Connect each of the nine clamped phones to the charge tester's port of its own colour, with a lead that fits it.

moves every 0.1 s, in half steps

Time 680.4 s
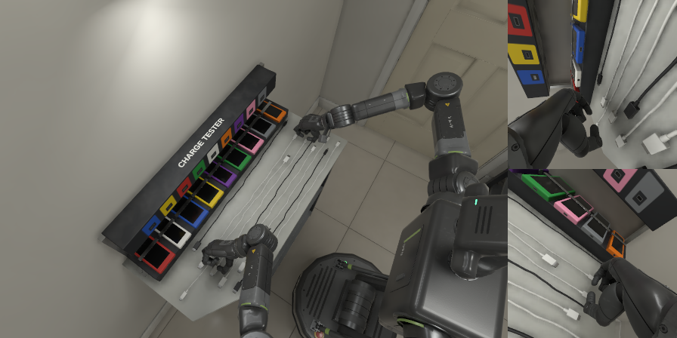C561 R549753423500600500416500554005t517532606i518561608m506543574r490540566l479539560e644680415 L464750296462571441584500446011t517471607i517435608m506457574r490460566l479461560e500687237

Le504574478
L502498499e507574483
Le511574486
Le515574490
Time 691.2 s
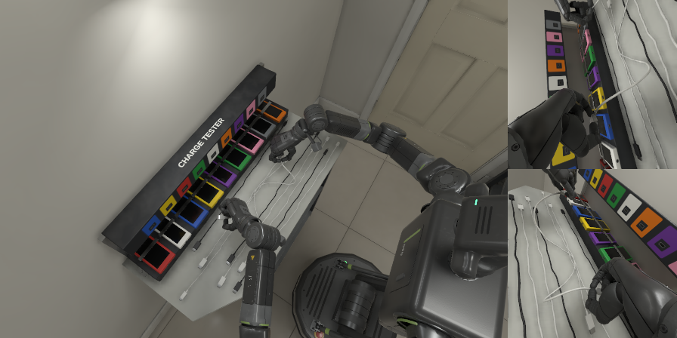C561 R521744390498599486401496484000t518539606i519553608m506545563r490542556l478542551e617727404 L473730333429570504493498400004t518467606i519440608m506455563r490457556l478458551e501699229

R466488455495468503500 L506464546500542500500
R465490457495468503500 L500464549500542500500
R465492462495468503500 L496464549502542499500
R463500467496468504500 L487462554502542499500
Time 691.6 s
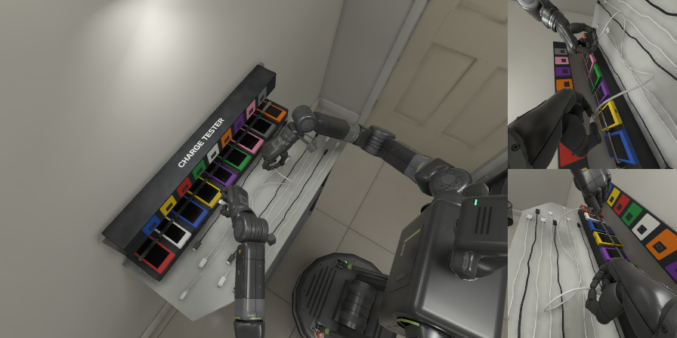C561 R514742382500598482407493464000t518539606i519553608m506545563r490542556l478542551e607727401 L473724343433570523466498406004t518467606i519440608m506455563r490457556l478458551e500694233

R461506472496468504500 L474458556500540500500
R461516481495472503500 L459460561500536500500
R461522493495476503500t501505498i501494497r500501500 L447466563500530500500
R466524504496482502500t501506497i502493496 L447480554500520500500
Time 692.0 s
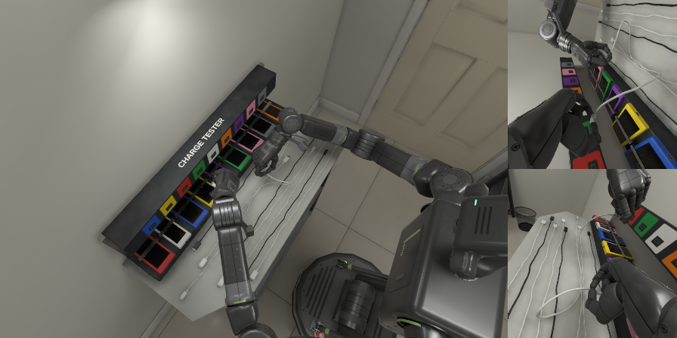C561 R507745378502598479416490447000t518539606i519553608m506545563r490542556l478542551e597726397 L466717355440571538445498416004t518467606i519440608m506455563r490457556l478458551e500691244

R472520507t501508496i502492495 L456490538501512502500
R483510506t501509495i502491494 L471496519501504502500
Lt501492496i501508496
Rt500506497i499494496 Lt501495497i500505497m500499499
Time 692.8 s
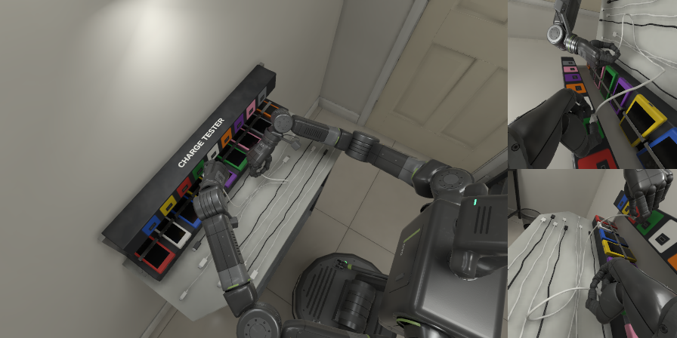C561 R503748380502598478418489444000t517539606i519553608m506545563r490543556l478542551e593725395 L460716361442570541441498419005t519467606i518440608m506454562r490457556l478458551e502691253

R502498499
R502498499
hold
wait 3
R496500504499492503500 L500496500499500498500
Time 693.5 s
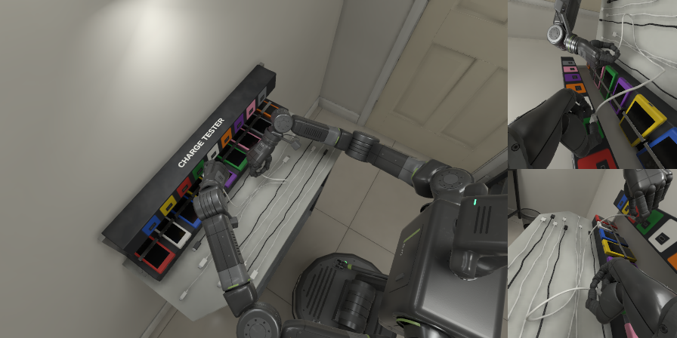C561 R503748380502598478418489444000t517539606i519553608m506545563r490543556l478542551e593725395 L460716361442570541441498419005t519467606i518440608m506454562r490457556l478458551e502691253

R489502510498482505500 L499496503497498495500
R483504515496476509500 L499496503496498493500
R481504516496474509500 L499498503495498494500
R484504513496478509500 L499496503496498496500
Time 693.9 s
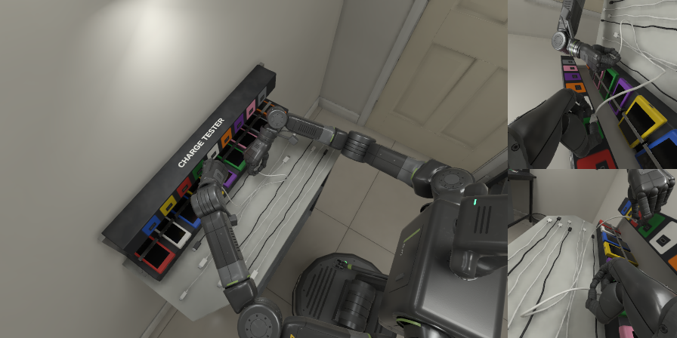C561 R500749383501597476427484434000t517539606i519553608m506545563r490543556l478542551e588722393 L459716362444573539442499419005t519467606i518440608m506454562r490457556l478458551e502690256

R488500511496482506500
R492498506 L497496499
R495498503 L496498502
R496498502 L493498504
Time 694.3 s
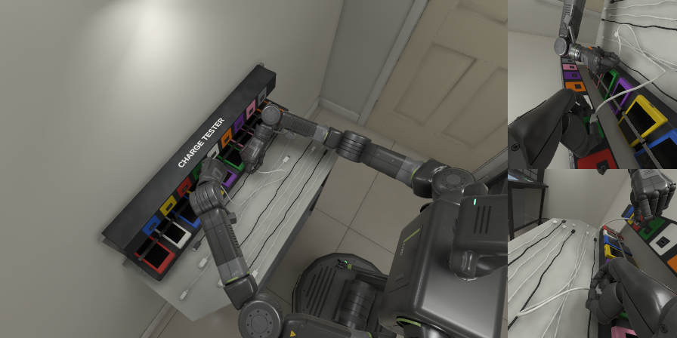C561 R498750384500597474433481428000t517539606i519553608m506545563r490543556l478542551e583719391 L459716362445574537442498418005t519467606i518440608m506454562r490457556l478458551e503689257

R496498504501500502500i501494496 L493498504500502500500
R493496504t501507497i502493496 L493498504
R493496504t501508496i502492495 L495498503
Rt501509495i502491494
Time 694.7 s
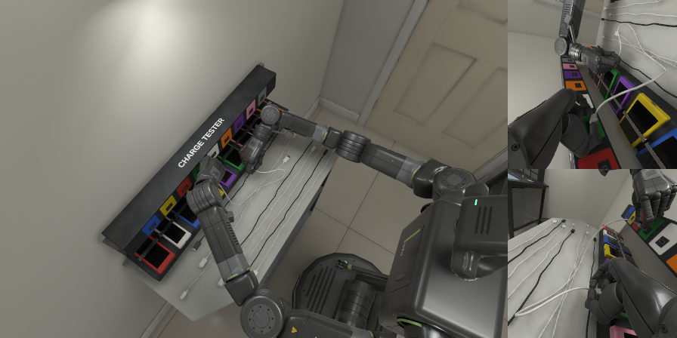C561 R497750385500597475433481428000t519539606i521552609m506545563r490543556l478542551e582718391 L457716363445575538442498419005t519467606i518440608m506454562r490457556l478458551e504689260

Rt500510494i500490493
Rt500511493i500489492
hold
hold
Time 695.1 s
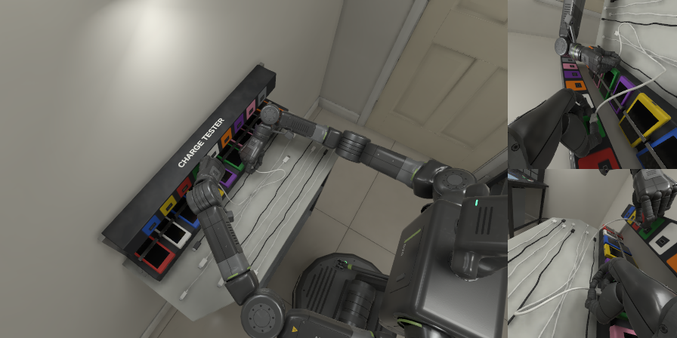C561 R497750385500597475433481428000t518539606i519552609m506545563r490543556l478542551e582718390 L457715363445575538442498419005t519467606i518440608m506454562r490457556l478458551e504689260

R496494502501500502500t502517489i503484488 L497500499t499492496i501508496m500501501
R496494504502498504500t502521486i504481485 L496500500t500487493i502513493m500501502r500500501l500501501
R494494505i504481484 L496500502t500483491i503516491m500500501
R492492506502498504500t503522485 L496500502500502500500t501481489i504518489r500499500
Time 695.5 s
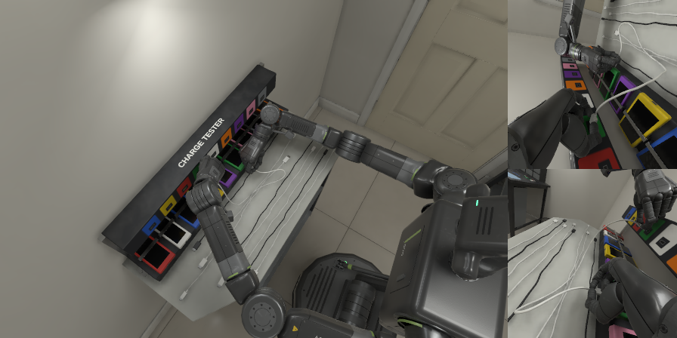C561 R497750385499597475434481427000t518539607i519552609m506545563r490543556l478542551e582718390 L457716363445575538442498419004t519467606i518440608m506455563r490457557l478459552e504689261

R491492505502498504500i505480484 L494500501t501479487i504519487r500500499l500500499
R490490507503496505500
L493500504r500500499
R492492506 Lt501480488
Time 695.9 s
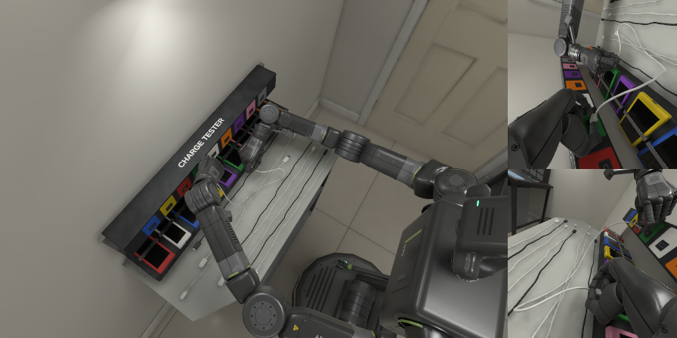C561 R496749385498597476437480425000t518539607i519552609m506545563r490543556l478542551e581717390 L457715364445575538441498419004t519467606i519440608m506455563r490457556l478459551e504689262

R490494507 L493500504500502500500
R491496509
L493502504
hold
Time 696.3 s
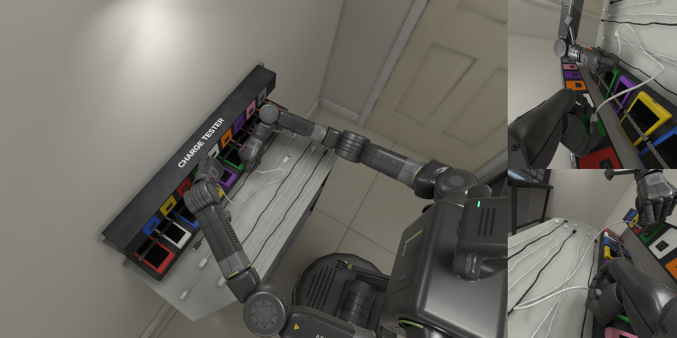C561 R496749385498597476437480425000t518539607i519552609m506545563r490543556l478542551e580717390 L457715364446575539440498420004t519467606i519440608m506455563r490457556l478459551e505689263

hold
hold
R488496513t504525481i506478480 L498500501t500486492i502514492
R487494513t504527479i506476478 L504498498t500497499i500504499
R483494515i506476477 Lt500501500i500499500
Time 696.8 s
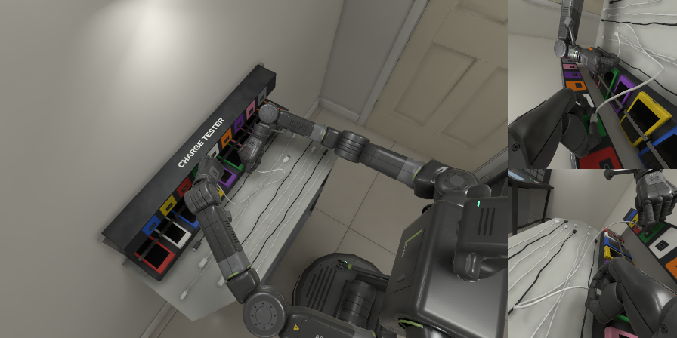C561 R496749385498597476437480425000t518540607i519552609m506545563r490543556l478542551e580716390 L457715363445574539440498420005t518467606i519440608m506455563r490457556l478459551e504689262

R482494518t504525481i506477480 L504498498t500502500i500498500
Rt503523483i505479482m500500501 L506502495503496501500t501503500i500498499
Rt502520486i504481485r500500501l501500501 L511508490506494504500t501503500i500497499e486504455
Rt501518488i504484487m500500502l501499502 L514512488507492505500t500502500i500497500m500501503r500502502l501501502e484504447
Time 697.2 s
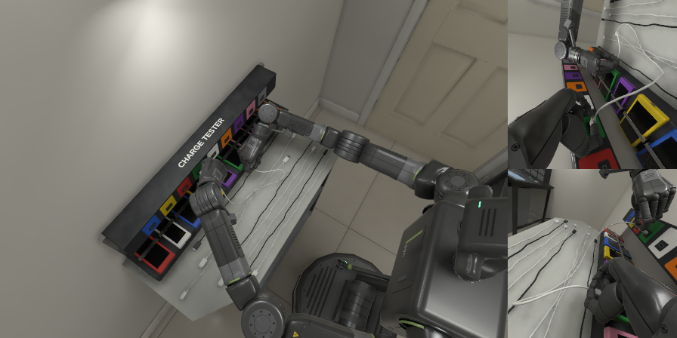C561 R496749385498597476437480425000t520539607i519552609m506545563r490543557l478542551e579715389 L459715362443572539442499418009t519470606i519437608m506455563r490457556l478459551e503690258

Rt500515491i503486490m500499502r500499502 L516512487506494504500t499501500i499497500m500501506r500501504l501501503e488506454
Rt499512493i502489492m500499503r500499502l500499502 L512508494504496503500r500503505l501502506
Rt497511494i502490493m500499503r500499502l500499502 Lm500500506r500501506l500500504
Lm500500505l500501503
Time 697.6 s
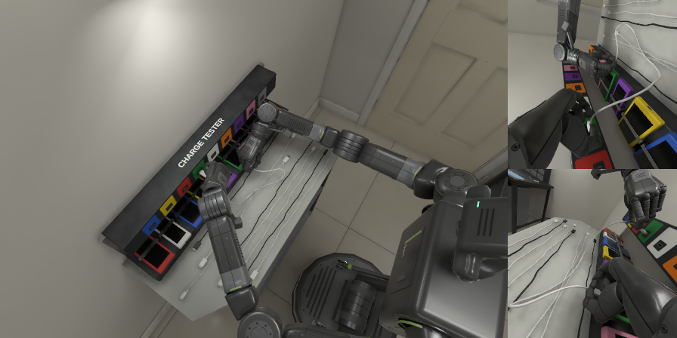C561 R495749386498597476437480425000t522538608i520552609m506544567r490542559l478540554e578715389 L461716360441570539445500417010t518471606i518435608m506456570r490460562l478460556e501691252

Rt497512493i502489492m500500502r500500502 Lm500501504r500500504l500500502
Rt497513492i502488491l501500501
Rt498514492 L498500501m500500501r500500502l501500502
Ri503487490 Lm500500501
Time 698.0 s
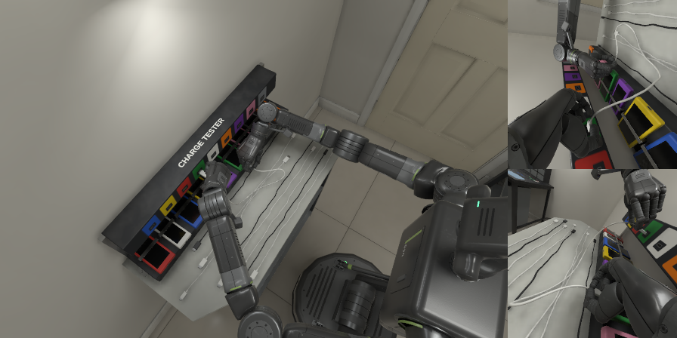C561 R495749386498597476437480425000t521539607i519553610m506544568r490542561l479540555e578715389 L461717360441570539444500417010t518471606i518435608m506457573r490460565l478461558e502691252

Rt499515491i503486490 L496502504r500500501
Ll500500501
Rt499516490i503485489m500500499r500500499
hold
Rt499517489i503484488l500500499 L496502502
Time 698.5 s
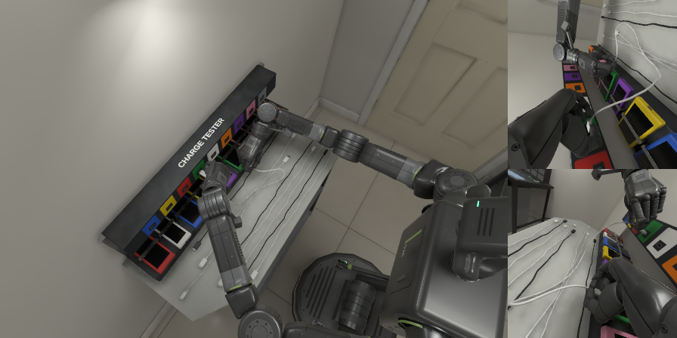C561 R495749386498597476438480425000t521539607i519553610m507544567r490542560l479540554e578715389 L461717361441571539444500417010t518471606i518435608m506457574r490460566l478461559e502691252

hold
R492498511t499518488i503483487r500500499 L496500502t499495500i500504500
R495498507 L498498501i500505500
R497498504500500500500t499519487i503482485m500500499 L497496499
R498498501 Lt500498500i500505500
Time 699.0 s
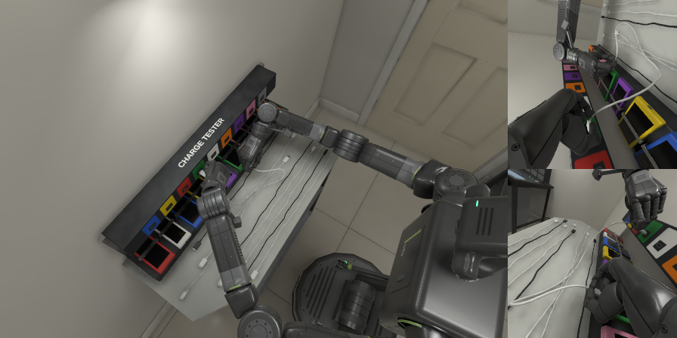C561 R495749386497597476438480424000t521539607i519553610m507544567r490542559l478540554e579715389 L460717361441571539444500417003t517466607i518439608m506457574r490460566l478461559e502691252

R499498498502498499500t500520486i504481484r500500499l500501499 Li500504500
Lt500499500
Lt500498500i500502500
R500498500500502500500t500521485i504480483m500501499 L500496500t500501499i500502499
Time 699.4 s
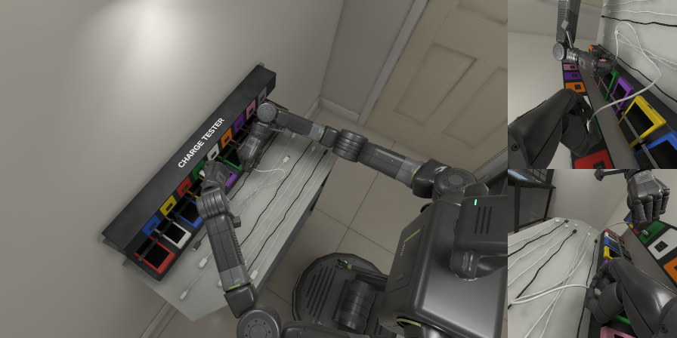C561 R495749386498597477439480423000t521539607i519553610m507544566r490542559l478541553e579715389 L460717361441571539444500417000t517465607i518443608m506457574r490460566l478461559e502691252

L496496502t501495497i501507497m500500498r500500498l500500499
Rt501522484i505479482r500501499 L495498503t500498500i500501500m500499500r500500501l501500500
L495498503t501496498i501504498m500500499r500500499l501500499
Rt501523483i505478481m500500499 L493498504t501492496i501507496m500500497r500500497l501500497
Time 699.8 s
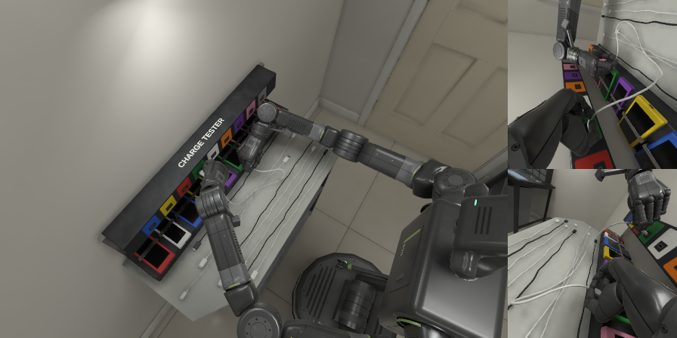C561 R495749386498597477438480424000t520539607i519553610m507545565r490542558l478541553e579715389 L460717361441571539444500417000t518463605i519445607m507456573r490460565l479461559e502691253

L489498505t501493497r500500497
Rt501524482i505477480r500500499l500500499 L487498505t500494497i501507497m500500497r500500497
L485500505t500495498i501506497m500500497r500500497l500500498
Rt502525481i506476479m500500499 L487500505i501506498m500500497l500500498
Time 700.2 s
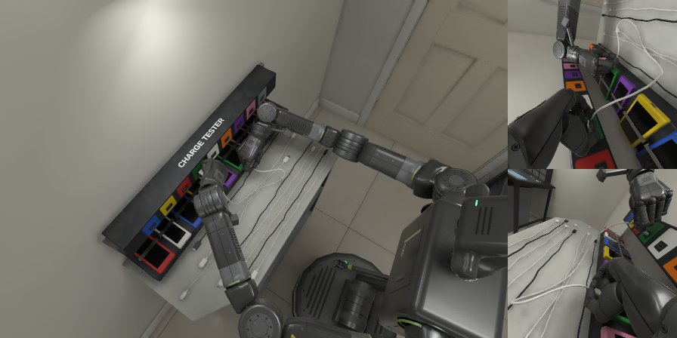C561 R495749386498597477438480424000t520540607i519553610m507545565r490542557l478541552e579715389 L459717363441571539444500417000t518463605i519446606m507456569r490460561l479461555e502691255

L487500505i501505498m500500497r500500497l500499498
Rt502526479i506476477 L485496505t500496499m500500497r500500497l501499498
L483496506m500500497l500499498
Rt502526478i506475476r500501499l501501499 Lt499496499i500504499m500500497r500499498l500499498
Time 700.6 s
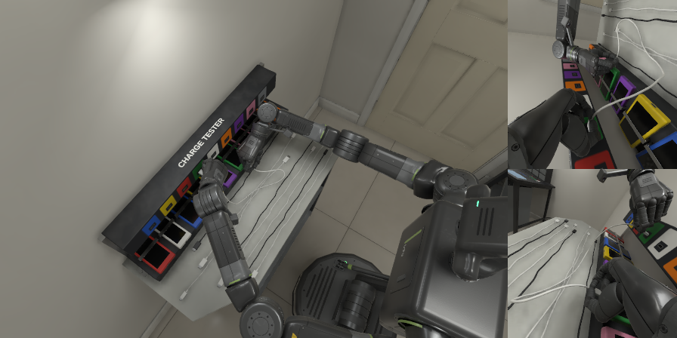C561 R495749386498597477438480424000t520540607i519553610m507545564r490542557l478541552e579715389 L459717363442571539444500417000t520463604i520446606m507456565r490460558l479460553e503691256

Lt499495499m500499498
L482496505m500499498l500499499
Rt503527477i507474475m500500499 Li501504499m500499499r499499499l500499499
hold
Ri507474476 L484496504
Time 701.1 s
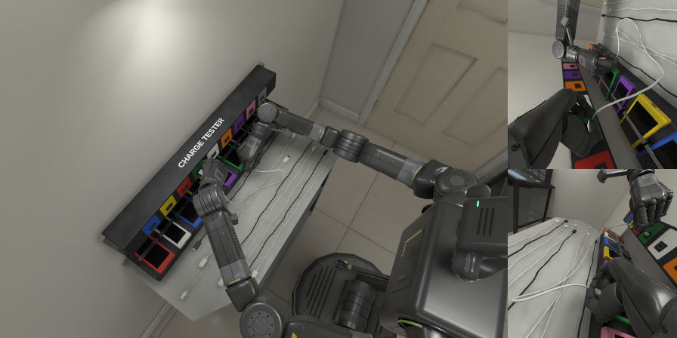C561 R495749386498597477438480424000t520540607i519553610m507545563r490543556l479542551e578715389 L459717363442571539444500417000t520463604i520447606m507455563r490459557l478458551e503691257

R500498500t501521483i505479481m500500501r499499501l500499501 L490498503t498497500i500501500m500500502r500500501l500501501
R501498497500498500500t499507494i502494492m500500504r499500503l500499502 L498500501500500500500t498502501i499495501m500501506r500501504
R503498496t497493499i499509497m500499509r500498508l501497506 L502500499t498507502i498489502m500502508r500501509l501503505
Rt497488499i498512498m500500506r500498505l500498505 L504498500t497508503i498488503m500500506l501502507
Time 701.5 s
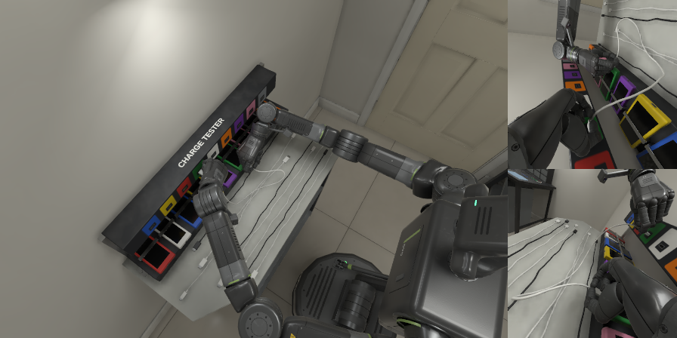C561 R495749385498597476439480423000t519538606i519557607m507544569r490542561l479540555e579715389 L459717363442571540443500418002t520466604i519440606m507457569r490460563l479460554e502691256

R505484497t497486501i498513499m500500506r500499503l500499503 L505488497t497509503i498489502m499500506r500500505
R511472495t498489501i499507501m500500502r500500502l500500502 L505476493t497507503i499496501r500500502
R524456486t500497500i500501500m500499504r500500502 L517470480t497506502i499500500m500500503l500500502
R540450477t500501500 L537472468t497504501l500500501
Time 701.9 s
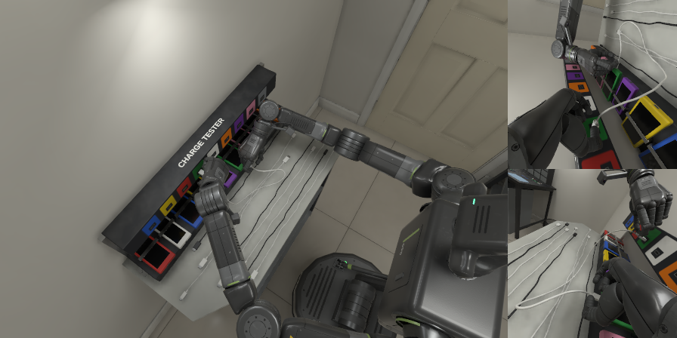C561 R498744384498597477439480423013t517526606i517566607m507543573r490541564l478539558e581716391 L461713362442571539444500417014t517474608i517434608m506457574r490460566l479461559e502689254

R559446470t501503500i500499500r500500502l500500502 L557484453t500499500i500501500e487488435
R571444464r500499501e562524534 L568494443t501497499e488490423
R572448461t500501500r500499501 L568504443
R563456466 L560504450
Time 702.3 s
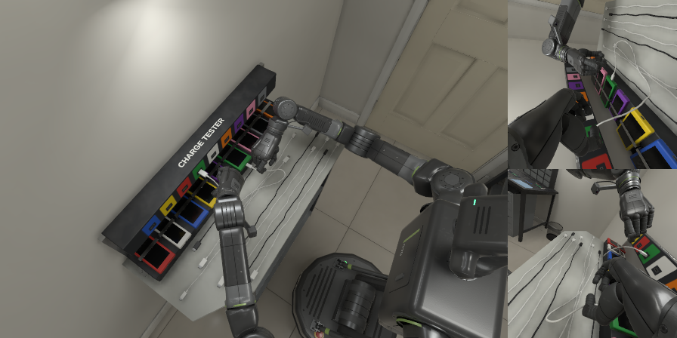C561 R510734378498597477439481423010t518529607i517565607m507543574r490540566l478539560e592721397 L473712352441571540444500417012t517472607i517434608m506456574r490460566l479461560e500688240

R549466473l501500500 L545504461
R536474482 L533504472
R521486489 L519502484
hold
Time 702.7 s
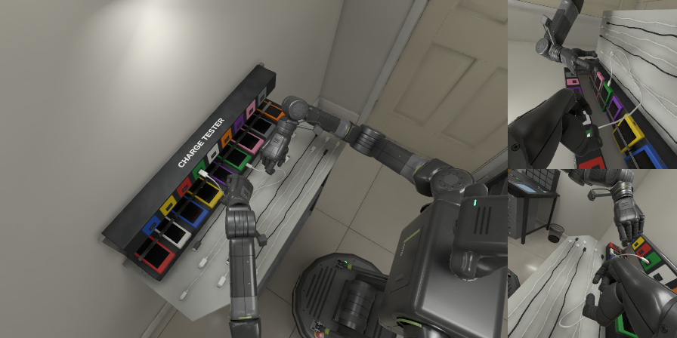C561 R516730375498597477439480423011t517529606i517565607m507543575r490540566l479539559e598722399 L478713347442571540444500417011t517472607i517434608m506456574r490460566l479461560e500688234

R503496496
hold
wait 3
L503494496
hold
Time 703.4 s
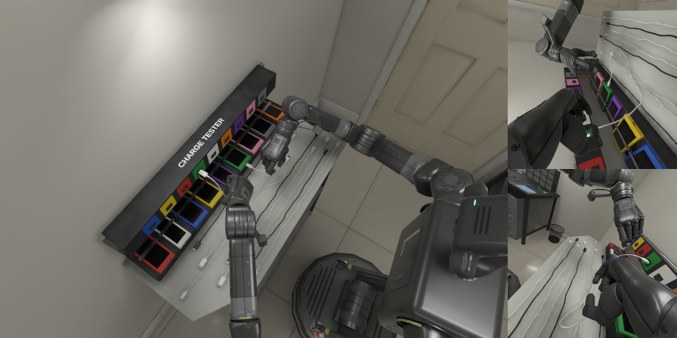C561 R516730375498597477439480423011t517529606i517565607m507543575r490540566l479539559e598722399 L478713347442571539444500417011t517472607i517434608m506456574r490460566l479461560e500688233

L503494496
hold
hold
B500504498
B501515493
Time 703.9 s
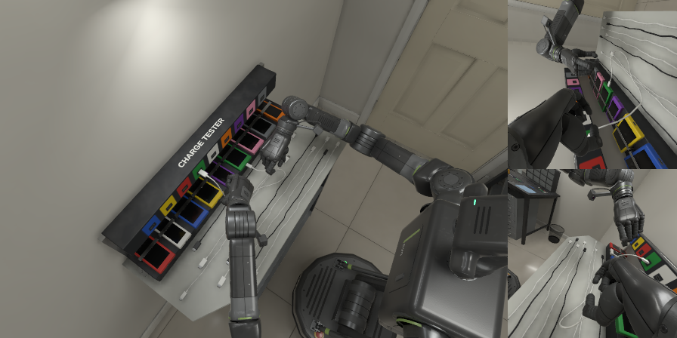C561 R516730375498597476439480423011t517529606i517565607m507543575r490540566l479539559e598722399 L479713347442571539444499417011t517472607i517434608m506456574r490460566l479461560e499688233

R501498497502500499500 B502530486
B503545480
R495496487 B504554476
B504558474
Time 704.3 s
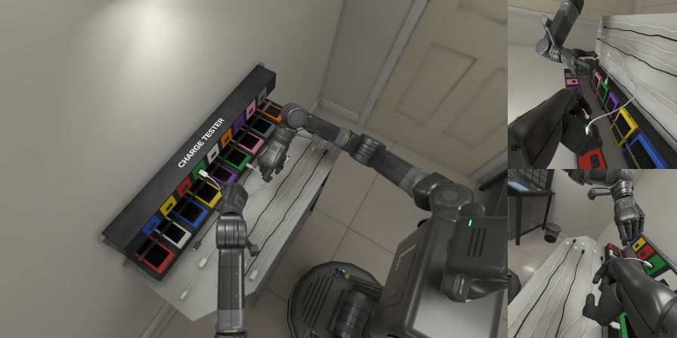C561 R513730366497597477435481427011t517529606i517565607m507543575r490540566l479539559e595722386 L473713340444571542440500420011t517472607i517434608m506456574r490460566l479461560e489688224

B504554475
B503546478
B502533484
B501517492
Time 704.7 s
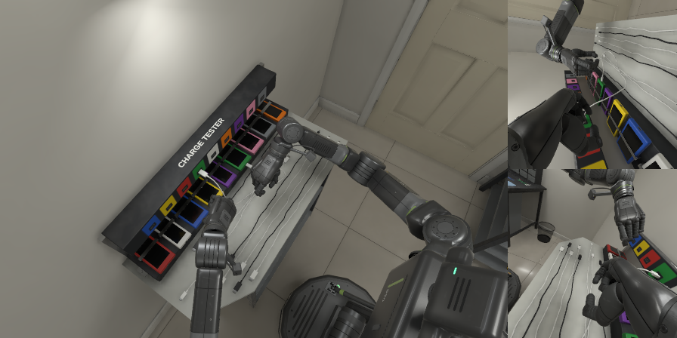C561 R507730354496597478430481431011t517529606i517565607m507543575r490540566l479539559e592722370 L467713331447571546434500424011t517472607i517434608m506456574r490460566l479461560e475688217

hold
hold
hold
hold
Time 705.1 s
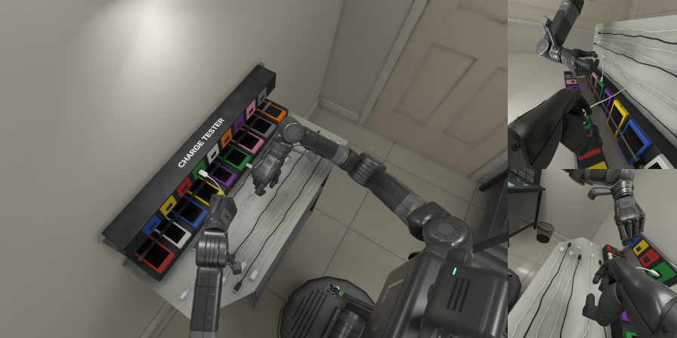C561 R508730355496597477430481431011t517529606i517565607m507543575r490540566l479539559e592722369 L468713332447571546434499425011t517472607i517434608m506456574r490460566l479461560e474688216

hold
hold
hold
hold
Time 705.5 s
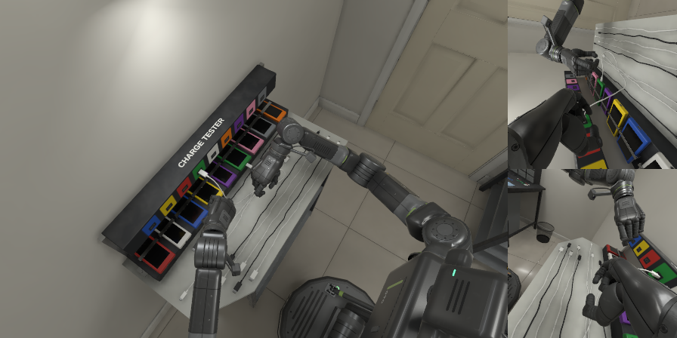C561 R508730354496597477430481431011t517529606i517565607m507543575r490540566l479539559e591722369 L467713331447571546434500425011t517472607i517434608m506456574r490460566l479461560e474688216

R505498504504506499500 L500500493501494497500i500502500
R508496512509512499500 L496502483501488494500t500496500i500504500
R512496518513520498500 L493506471502480489500t500497500i500502500
R516494523518524498500 L491508465502474484500t501494498i501507497m500500499r500500499l500500499
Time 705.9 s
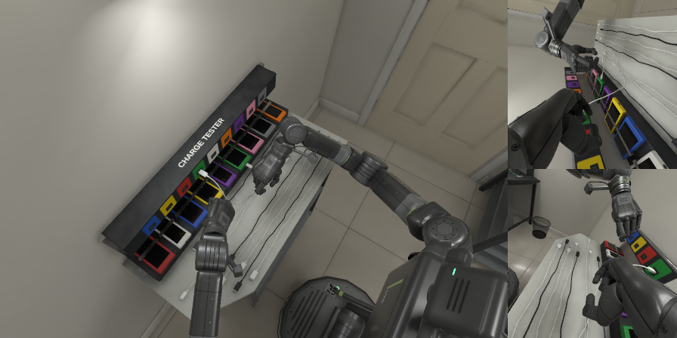C561 R509730357495598482426485435011t517529606i517565607m507543575r490540566l479539559e594722370 L466714329446573543440502420008t517469607i518437608m507456574r490460566l479461560e474688213

R516494528519528497500 L488512460502468482500t500500499i500501500m499500500r501500500l501500500
R517494532522532497500 L487512458502464482500t501498498i501504498r500500499
R517494532524534496500 L487512456502464482500t501492496i502509496m500500497r500500497l500499498
R518494531524534496500 L487512456504464481500t500500501i500501500m500500501r499500500l500499500
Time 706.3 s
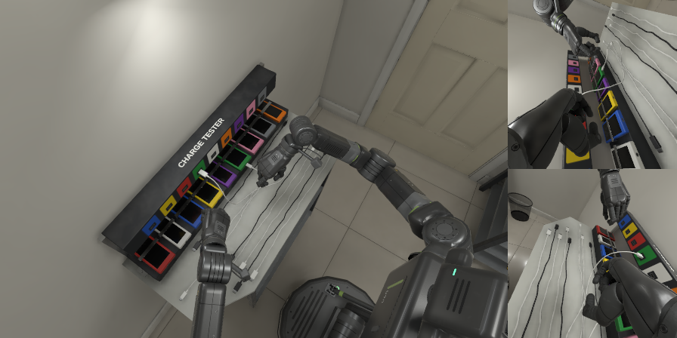C561 R512729363495600497414494450011t517529606i517565607m507543575r490540566l479539559e600720373 L463717321447579532459510409001t518466604i519442606m506457573r490460565l479461559e474690207

R518494531524532496500 L484512455503464479500i499496502m500500501r500500501l500500501
R518494534522532497500 L486512457501464480500m500500502l500500501
R515496533522532497500 L486512457501464480500l500501501
R516496535524534496500 L486512457502464482500
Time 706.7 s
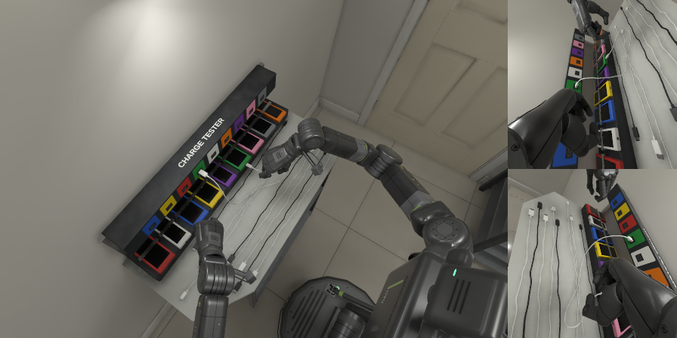C561 R515729370498599512405502469011t517529606i517565607m507543575r490540566l479539559e605718375 L461720313452585522483515403005t518467606i518438608m506457574r490460566l479461559e474692202

R517498532524534496500 L484512455504464481500
R517498532524532496500 L484514455502466482500e503502476
R517502532524532496500 L484516455501464480500
R515504533524532496500 L484516458502464482500
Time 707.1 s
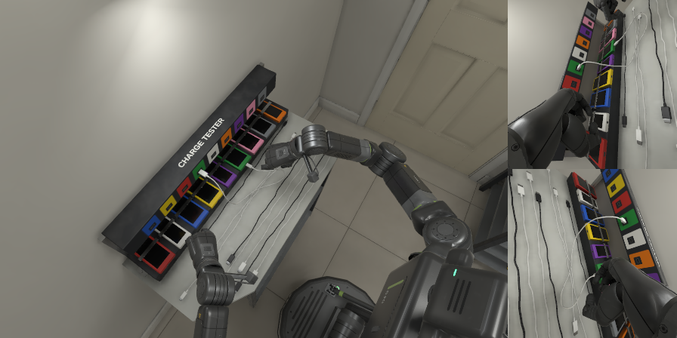C561 R518729378505596527401508491011t517529606i517565607m507543575r490540566l479539559e607716376 L458723304459590513508517402005t518467606i518438608m506457574r490460566l479461560e475693197

R515508533524534496500 L484520458503464479500
R516512535524534496500 L481522457502466482500
R517514532524532496500 L480526456501466480500
R517518532524532496500 L479528458502464482500
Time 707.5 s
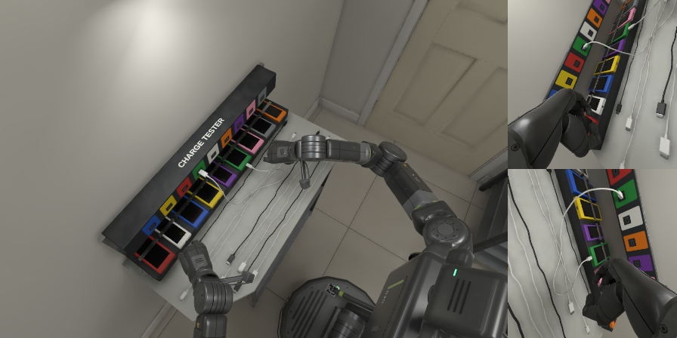C561 R521731384514592538401510512011t517529606i517565607m507543575r490540566l479539559e607716376 L455727297467594506529517406005t518467606i518438608m506457574r490460566l479461560e476695192

R515522533522532497500 L478532460502464482500
R514528536524534496500 L478538460502464482500
R514532536524534496500 L476542461501464480500
R516536535524532496500 L473548460501464480500
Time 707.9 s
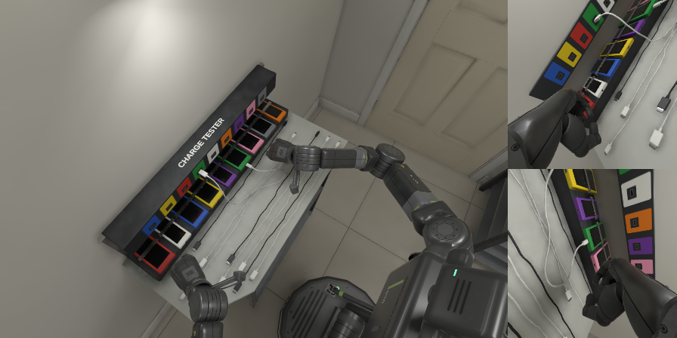C561 R524736392527584548407508537011t517529606i517565607m507543575r490540566l479539559e606718375 L451735288480598501555512417005t518467606i518438608m506457574r490460566l479461560e477698189

R515544533522532497500 L470554462504464481500e506514487
R515550533521532496500 L471562464502466482500
R512552533521530496500 L472564468502468482500
R513548530521528496500 L473562470502470484500
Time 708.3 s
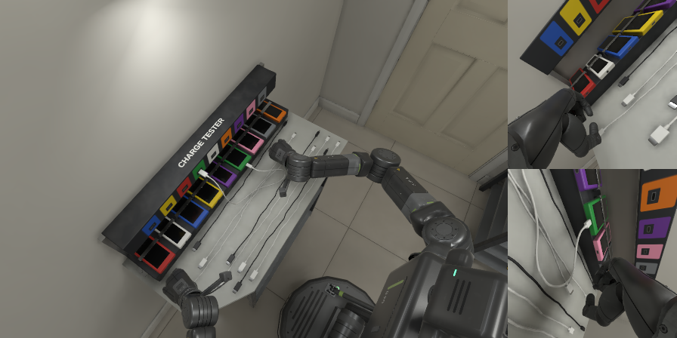C561 R527745399539576552417504556011t517529606i517565607m507543575r490540566l479539559e604722373 L445746282493600499573505432005t518467606i518438608m506457574r490460566l479461560e478701186

R511538524517520496500 L477548477502476489500
R508526516512514499500 L484534484502484492500
R506512508507508500500 L494516492501492494500
hold
